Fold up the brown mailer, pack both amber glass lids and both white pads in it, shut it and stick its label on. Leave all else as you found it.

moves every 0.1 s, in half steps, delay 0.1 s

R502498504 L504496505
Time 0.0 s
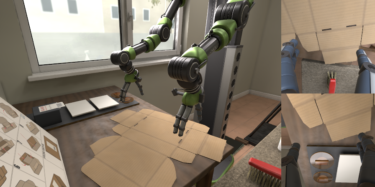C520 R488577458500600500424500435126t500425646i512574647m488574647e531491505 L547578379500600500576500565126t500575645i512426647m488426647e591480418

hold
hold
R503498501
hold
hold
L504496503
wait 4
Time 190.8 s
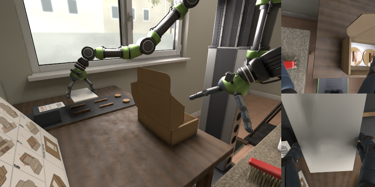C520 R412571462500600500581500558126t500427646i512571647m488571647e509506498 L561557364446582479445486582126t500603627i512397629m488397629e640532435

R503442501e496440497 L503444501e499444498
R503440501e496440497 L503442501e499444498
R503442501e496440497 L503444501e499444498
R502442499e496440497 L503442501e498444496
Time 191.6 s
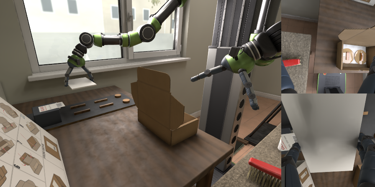C520 R412553462500600500581500558126t500427646i512571647m488571647e509487498 L561539364446582479445486582126t500603627i512397629m488397629e640514435

L503480501
hold
hold
hold
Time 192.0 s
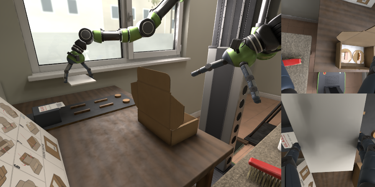C520 R412550462500600500581500558126t500427646i512571647m488571647e509484498 L561536364446582479445486582126t500603627i512397629m488397629e640511436

R539510521500472504500
R576522541498444510500
R606532557496420515500
R615534562495412518500
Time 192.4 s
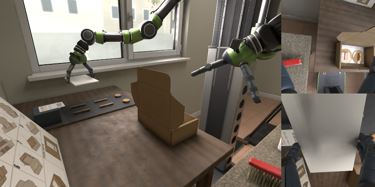C520 R418553466497600500570502571126t500427646i512571647m488571647e518493503 L560536364447582479445485582126t500603627i512397629m488397629e640511436

R616534559498408519500
R611534555500408518500i500491503m500493502
R606530549503408521500
R601526542504410522500
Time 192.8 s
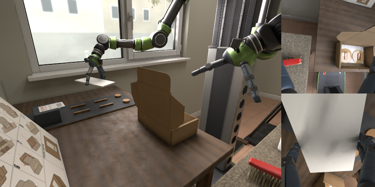C520 R436558475488599496527508596126t500427646i512571647m488571647e534503511 L561536364446582479445486582126t500603627i512397629m488397629e640511436

R595522536508410525500
R594518532509410527500
R591516531511412528500
R590516530511412528500
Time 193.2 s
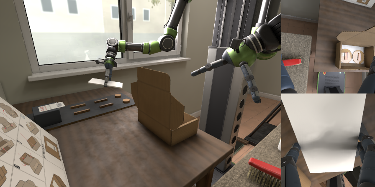C520 R450562481477597491477503597126t500427646i512571647m488571647e547508514 L560536364446582479445486582126t500603627i512397629m488397629e640511436

R589516528511412528500
R587516529514412529500
R586514525514414529500
R581512521517414530500
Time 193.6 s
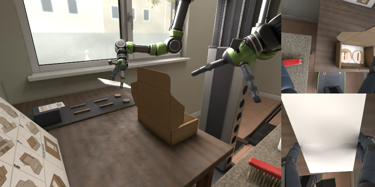C520 R464565486467593484435490575126t500427646i512571647m488571647e559510516 L561536364446582479445486582126t500603627i512397629m488397629e640511436

R577508512520416532500
R571504503522418536500
R566498494526420539500
R558494487529422541500
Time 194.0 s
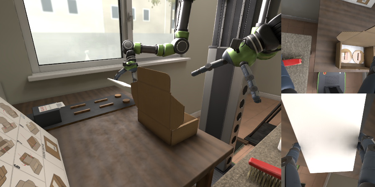C520 R476566487459588476412469536126t500427646i512571647m488571647e571511517 L561536364446582479445486582126t500603627i512397629m488397629e640511436

R557490484530424543500
R553488481531426545500
R555488480531426545500
R554490474530428543500
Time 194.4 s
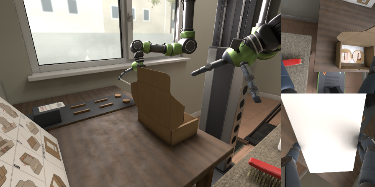C520 R484565484449581471417445492126t500427646i512571647m488571647e583510520 L561536364446582479445485582126t500603627i512397629m488397629e640511435

R565492451524442535500
R573494422517460525500
R580496399507478514500
R583496386
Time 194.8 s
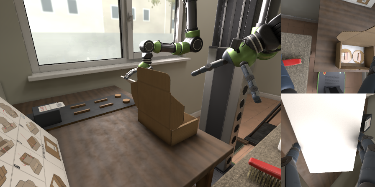C520 R494564475444575465436434461126t500427646i512571647m488571647e591509528 L561536364446582479445485582126t500603627i512397629m488397629e640511435

R584498379
R584500377
R584500377
R584500377
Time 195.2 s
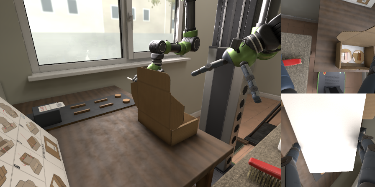C520 R507563456444574464438433459126t500427646i512571647m488571647e585509532 L561536364446582479445486582126t500603627i512397629m488397629e640511435

R584500377499498498500
R584500377
R584500377
R583504377500500496500
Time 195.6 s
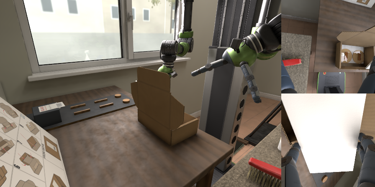C520 R520563436444574463439433458126t500427646i512571647m488571647e576511527 L561536364447582479445486582126t500603627i512397629m488397629e640511435

R569520382505500491500
R552536392506500486500
R530532425
R517520461503500492500
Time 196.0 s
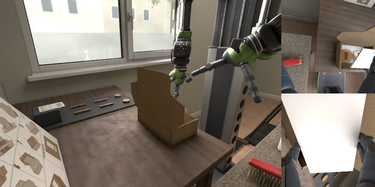C520 R531567418447577465436436457126t500427646i512571647m488571647e571511512 L561536364446582479445486582126t500603627i512397629m488397629e640511435

R507506488
hold
hold
hold
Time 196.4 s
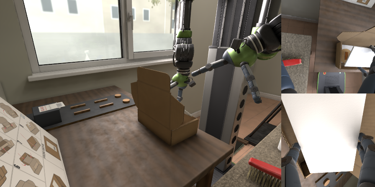C520 R532569415448579466434438456126t500427646i512571647m488571647e570511510 L561536364446582479445485582126t500603627i512397629m488397629e640511436

hold
hold
R498500501
hold
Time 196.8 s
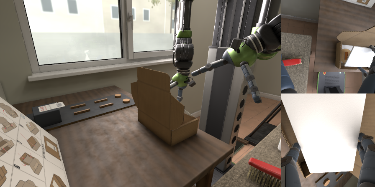C520 R532569415449579466434438456126t500427646i512571647m488571647e570511510 L561536364446582479445485582126t500603627i512397629m488397629e640511435

hold
hold
R491522495506500490500
R484546490512500483500
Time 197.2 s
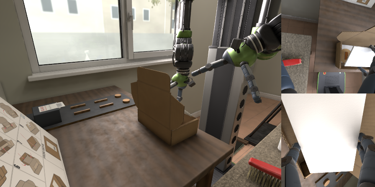C520 R532570414449579466434439456126t500427646i512571647m488571647e570511509 L561536364446582479445485582126t500603627i512397629m488397629e640511435

R481564489515500480500
R488570493512500483500
R495560498507500488500
R498546501
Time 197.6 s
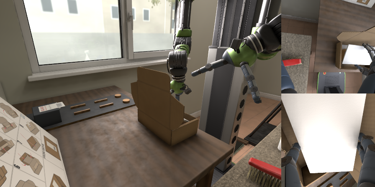C520 R529580413457586472428449452126t500427646i512571647m488571647e567510501 L561536363446582479445485582126t500603627i512397629m488397629e640511435

R499528503
hold
hold
hold
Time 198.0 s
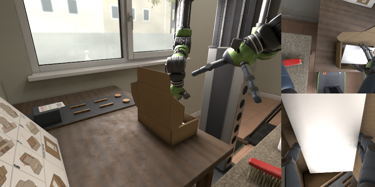C520 R529584413459587473428450452126t500427646i512571647m488571647e566509500 L561536364446582479445485582126t500603627i512397629m488397629e640511436

hold
Rt500506502i500492502m500494502
Rt500502501i500498501m500498501
Rt500499500i500501500m500501500
Rt500498500i500503500m500502500
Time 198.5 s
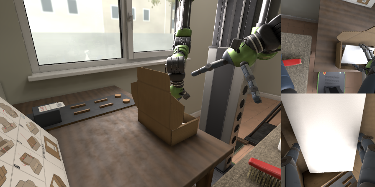C520 R529584413459587473428450452126t500426645i512572647m488572647e566509500 L561536364446582479445485582126t500603627i512397629m488397629e640511436

Rm500502500
hold
hold
hold
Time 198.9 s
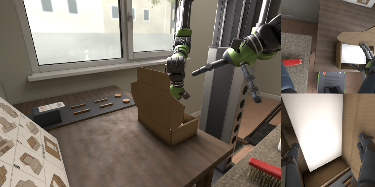C520 R529584413459587473428450452126t500424645i512574647m488574647e566509500 L561536364446582479445485582126t500603627i512397629m488397629e640511436

R501496502
R504486503499500503500
R507472505497500504500
R511454508496500506500
R514436511496500506500i500501500
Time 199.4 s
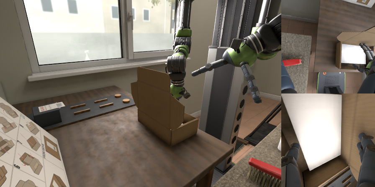C520 R529582413458586472428449452126t500424645i512574647m488574647e567510502 L561536364446582479445485582126t500603627i512397629m488397629e640511436

R517420512495500507500
R518416514495500507500
R513434509
hold
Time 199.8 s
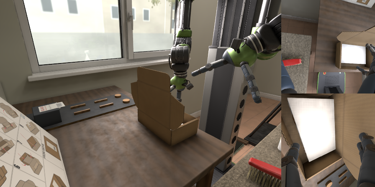C520 R532570415455584470430445454126t500424645i512575647m488574647e569511507 L561536364446582479445485582126t500603627i512397629m488397629e640511436

hold
hold
hold
R501498502
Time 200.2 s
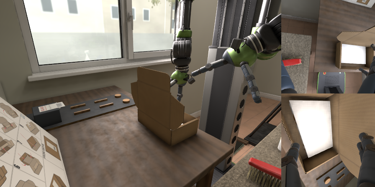C520 R532567415454583469431445454126t500424645i512575647m488574647e569511507 L561536364446582479445485582126t500603627i512397629m488397629e640511435

hold
hold
hold
R502498504
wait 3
R505466506491500513500t500509500i500490500m500491500 L501532502503500496500t500490507i500510506m500510506
R508430507482500527500t500512500i500487500m500488500 L501566502504502494500t500487509i500514508m500514508
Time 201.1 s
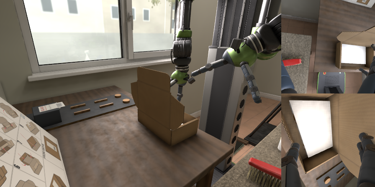C520 R532566415454583469431444454126t500425645i512575647m488574647e570511508 L561536364446582479445485582126t500603627i512398629m488398629e640511435

R504396505475500536500t500511500i500489500m500489500 L503594501506502490500t500489507
R494376496475500536500t500511499i500490499m500490499 L503598501505502488500t500491506i500510506m500509506
R478368486478500533500t500511500i500489500m500489500 L503572501t500488507i500512508m500513508
R464368477483500528500t500511500i500489500m500489500 L501540502t500488508i500511508m500512508
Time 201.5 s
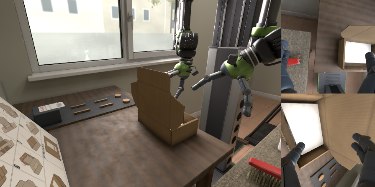C520 R532550415440569460442428462100t500441646i512558647m488558647e572511514 L561550363451585482445486583126t500588637i512413638m488413638e640511434

R451382468485500523500t500512500i500488500m500488500 Lt500489507i500511507m500512507
R441404462489500519500t500512500i500489500m500489500 Lt500490504i500513504m500511504
R432440457493502512500t500505500i500495500m500496500 Lt500488502i500514502m500512502
R427474455495502509500t500504500i500497500m500497500 Lt500488501i500512501m500512501
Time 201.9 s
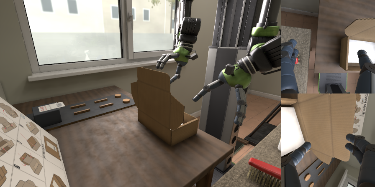C520 R524532409432558455452419468073t500455646i512545647m488544647e570511508 L561554363452586482445486583126t500574645i512429647m488428647e640511434

R433504459494500510500t500503500i500497500m500497500 Lt500488500i500511500m500511500
R446524466491500513500t500504500i500495500m500495500 Lt500489500i500511500m500511500
R469542482487500520500i500498500m500498500 Lt500489500i500511500m500511500
R488550493485500523500t500506499i500496499m500496499 Lt500489500i500511500m500511500
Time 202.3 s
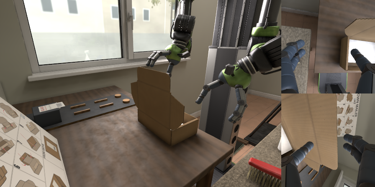C520 R513532402429552453456415471065t500459646i512541647m488541647e569510504 L561554363452586482445486583098t500558646i512444647m488443647e640511434

R501540502486500518500t500502500i500499500m500499500 Lt500489500i500511500m500511500
Rt500499500i500499500m500499500 Lt500489500i500511500m500511500
Lt500499500i500501500m500501500
Lt500492499i500506499m500506499
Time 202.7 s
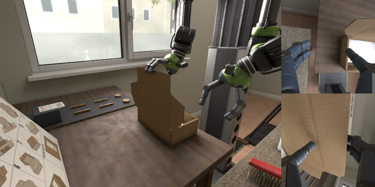C520 R513538402424543450464410477062t500461645i512539647m488539647e570511508 L561554364452586482445486583072t500545646i512457647m488456647e640511434

Lt500496500i500504500m500504500
Lt500495500i500504500m500505500
Lt500493500i500506500m500506500
Lt500499500i500501500m500501500
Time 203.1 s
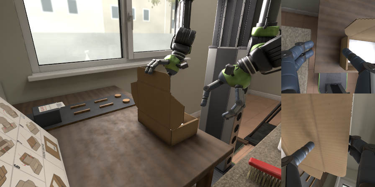C520 R513538402424542450464409477063t500460645i512539647m488539647e570511508 L561554363452586482445486583063t500541646i512460647m488460647e640511434

hold
L502498504
hold
R501500502
L501498502
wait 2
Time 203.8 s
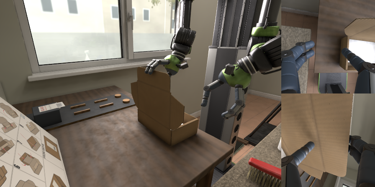C520 R513538402424543450464409477063t500460645i512539647m488539647e570511508 L561554364452586482445486583061t500540646i512461647m488461647e640511434

R505500506491500513500
R512504510484500526500
R518506514477500536500
R520506515475500541500
R520508515474498542500
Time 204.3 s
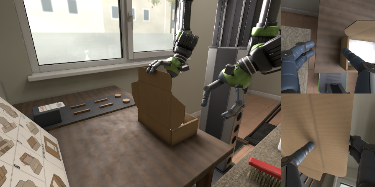C520 R514539403420528448477404485063t500459645i512539647m488539647e572511515 L561554364452586482445486583061t500540646i512461647m488461647e640511434

R518510514472498543500
R517512512472498543500
R517514512472498543500
R514518511472498543500i500498500
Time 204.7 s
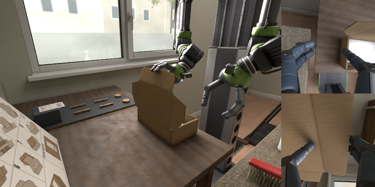C520 R517539405416501445499400499064t500460645i512541647m488541647e573511521 L561554364452586482445486583061t500540646i512461647m488461647e640511434

R514524511472498543500t500500501m500498500
R513528509470498544500
R513534509472498543500i500497500m500497500
R512546507476498534500i500496499
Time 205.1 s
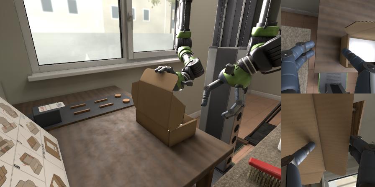C520 R519542406419474447522403514062t500463645i512541647m488541647e572511519 L561554364452586482445486583061t500540646i512461647m488461647e640511434

R509556505484498526500t500496500m500495499
R506562504t500498500i500494500
R504558503496500506500i500493500m500493500
R502528504505502491500m500494500
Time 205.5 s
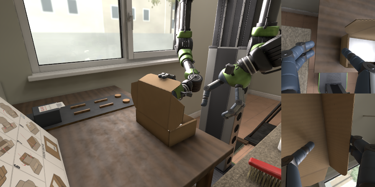C520 R521550407424459449534409523065t500459646i512541646m488541646e572511512 L561554364452586482445486583061t500540646i512461647m488461647e640511434

R500494504513502480500t500501500i500494500
R500468504521502470500m500494500
R502456504523500464500i500494500
R504452505524500462500i500495499
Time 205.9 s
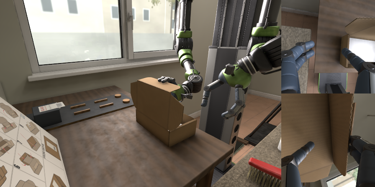C520 R521550407420470448525404516062t500460646i512539647m488539647e572511518 L561554363452586482445486583061t500540646i512461647m488461647e640511434

R507452505524500462500
R523452515522498467500m500498499
R542452526519498471500i500499500m500501500
R562452541515498477500i500502501m500503500
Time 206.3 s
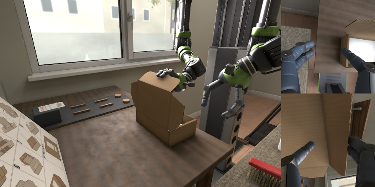C520 R522543408417494445505400503058t500460646i512535646m488535646e572511525 L561554364452586482445486583061t500540646i512461647m488461647e640511434

R570452544513500480500i500503501m500504501
R553466536507500488500i500503500m500503500
R530480521
R512492510
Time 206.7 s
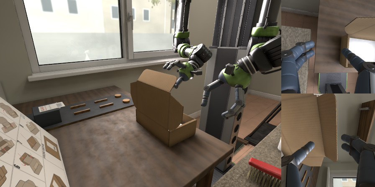C520 R532537415417506445495400496061t500460646i512538647m488539647e571510531 L561554364452586482445486583061t500540646i512461647m488461647e640511434

Ri500501500
hold
R501498502500500500500
hold
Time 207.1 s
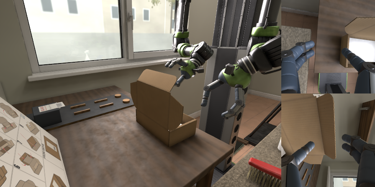C520 R532537415417507445494400496062t500460646i512539646m488539647e571510531 L561554364452586482445486583061t500540646i512461647m488461647e640511434

hold
R496510515487502491500 L499500507493508512500
R490520529473504482500 L496502511487516524500
R487528542464504475500 L496506515483522533500
R484530545459504471500 L496506515480522536500
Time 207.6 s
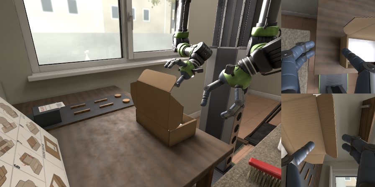C520 R531538417417507445489401504062t500460646i512539646m488539647e571509536 L560554364445581482451486586061t500540646i512461647m488461647e640511436

R485530547459504471500 L495506518478524537500
R483530548459504471500 L494506516476524538500
R485532547459504471500 L494508516477524540500
R483532546456504470500 L494508514479524539500
